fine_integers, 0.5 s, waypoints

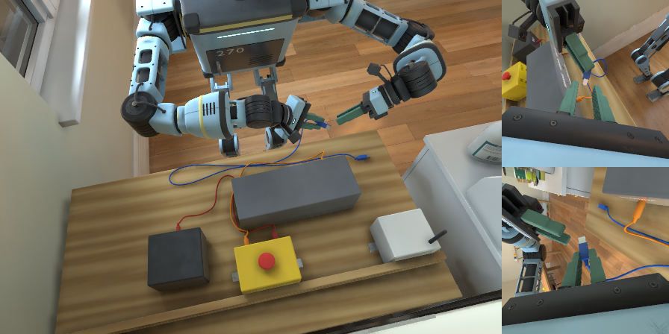R 451 159 150, -9 84 -54, 41 -46 -79, 14. L 466 222 170, -4 -82 -57, -75 40 -53, 25. Base. Camera 989 -84 869, -51 3 -86, 16 98 -6
45087,15887,15048,-20844,-4991,-1470,1381,46606,22180,16990,9839,-22608,11585,2480,0,0,0

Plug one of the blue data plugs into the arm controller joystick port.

45208,2945,10674,-24636,-3502,-6727,0,53814,8888,18838,14606,-21226,9236,2480,-1,-3,-1
